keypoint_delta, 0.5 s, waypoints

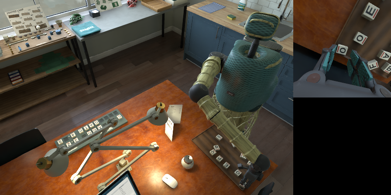R 559 1231 509, 0 100 0, 68 -1 73, 43. Base. Camera 1301, -2 71 71, 100 3 0

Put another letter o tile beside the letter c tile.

R495536503500500498500500498 B500500500
